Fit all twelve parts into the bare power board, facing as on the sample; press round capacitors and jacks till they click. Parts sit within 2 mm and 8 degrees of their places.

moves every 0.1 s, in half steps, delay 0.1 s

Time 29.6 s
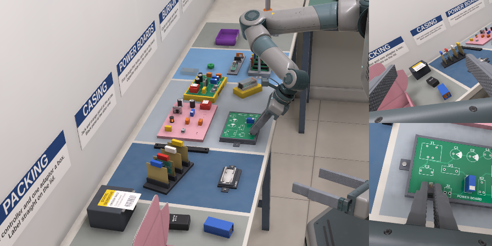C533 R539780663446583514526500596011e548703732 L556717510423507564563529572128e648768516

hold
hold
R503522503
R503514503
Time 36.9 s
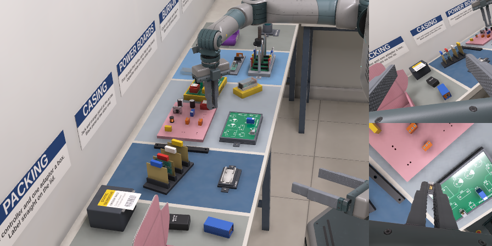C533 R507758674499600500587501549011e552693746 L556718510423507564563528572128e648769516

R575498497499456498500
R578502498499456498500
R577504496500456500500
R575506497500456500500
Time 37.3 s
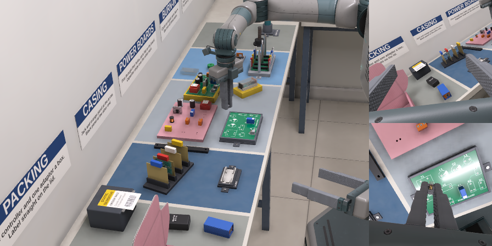C533 R518758673499600500572501569011e553693750 L555717510423507564563528572128e648768516

R574512498499456498500
R574518498499456498500
R569526498499456498500
R565534497500456500500
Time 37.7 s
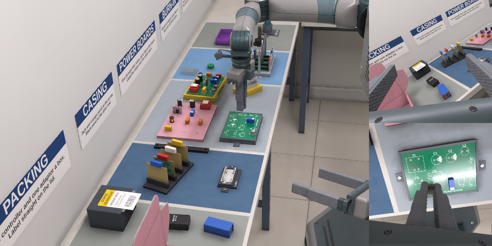C533 R531761672499600499551501586011e555694754 L555717510423507564563528572128e648768516

R556556497500460500500
R545574497500466500500
R527576501500478500500
R513564501
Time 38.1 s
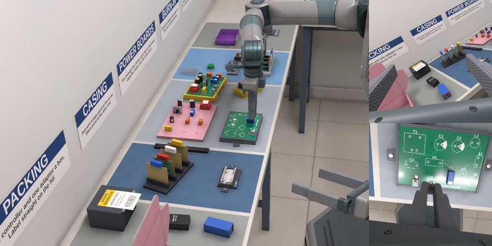C533 R540772672499600500529501596011e556700755 L556717510423507564563528572128e648768516

R504538500
R503516501
R501502502500500500500
hold
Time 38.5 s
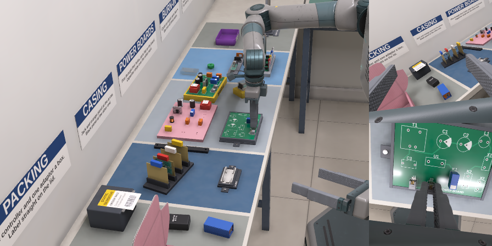C533 R541778672499600500526501596011e557706755 L555717510423507564563528572128e648768516

hold
R503502501
R503508501
R503510501
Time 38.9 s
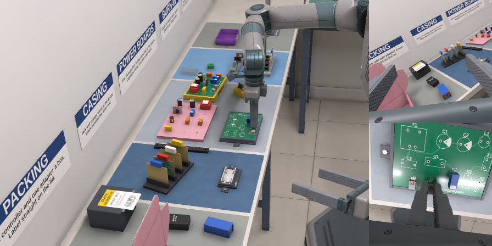C533 R541779672500600500526500596011e557706755 L555717510423507564563528572128e648768516

R503508501
R503506501
R503506501
R503508501
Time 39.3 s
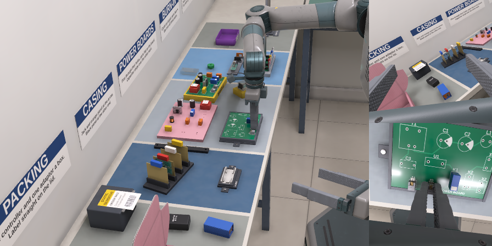C533 R541781672500600500526500596011e557707755 L555717510423507564563528572128e648768516

R501508502
R501506502
hold
hold
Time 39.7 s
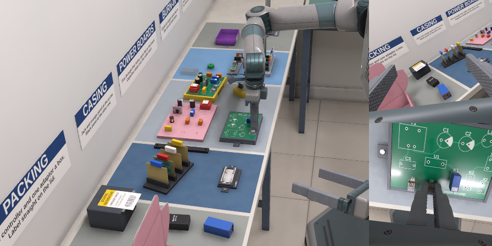C533 R542781672500600500526501596011e557708755 L556717510423507564563528572128e648768516

R501508502
R501514502
R501518502
R501522502
R501526502
R501528502
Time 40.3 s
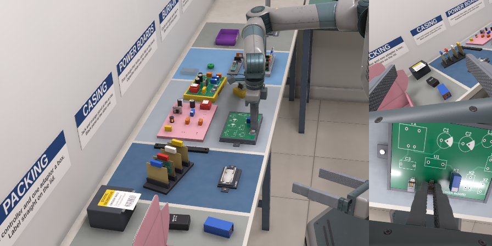C533 R541782672499600500526500596011e557708755 L556717510423507564563529572128e648768516

R501530502
hold
hold
R501522502
R501514502
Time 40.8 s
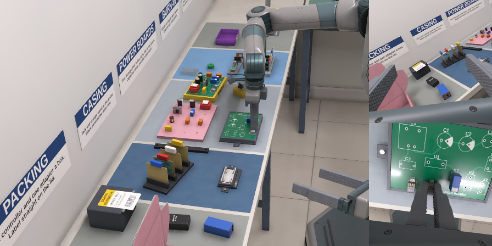C533 R541782672500600500526500597011e557708755 L556717510423507564563529572128e648768516

R501506502
R501500502500500500511
R501498502
hold
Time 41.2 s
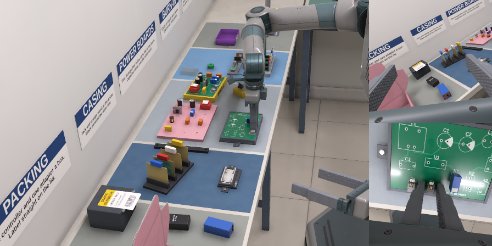C533 R541782672500600500526500597022e557708755 L555718510423507564563528572128e648769516

hold
hold
R503498501
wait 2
R503478501
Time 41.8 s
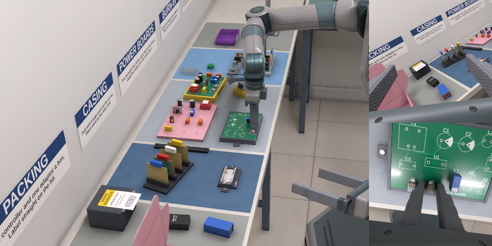C533 R541782672500600500526500597022e557708755 L555717510423507564563528572128e648768516

R501456502
R494422505500500504500
R482404514502500510500
R456402529504500518500e501426517
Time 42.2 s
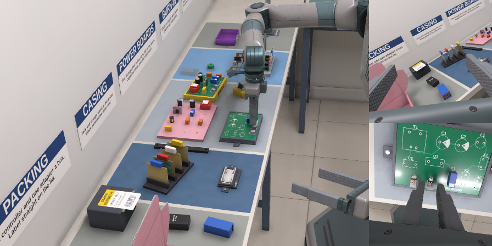C533 R541773672498600500526501596022e557704755 L555717510423507564563528572128e648768516

R429416547506500524507
R404438560507500525500
R392460568508502527514
R387478570508502527500
